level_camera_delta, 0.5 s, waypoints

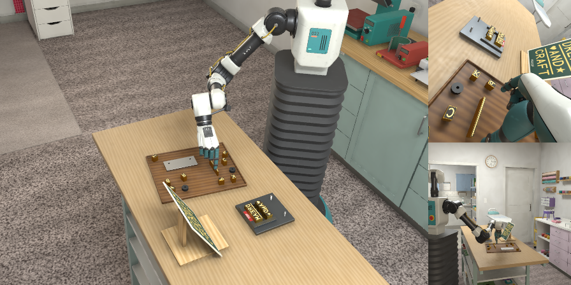R 37 1130 1359, 1 100 0, 30 -1 -95, 63, tips 15 -6 124, 15 100 125, 6 44 75, -10 41 66, -21 39 60. Base. Camera 1204, 3 61 79, 100 -4 0

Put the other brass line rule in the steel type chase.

R504508505500496501501t500500500i500500500m500500500r500500500l500500500 B500500500
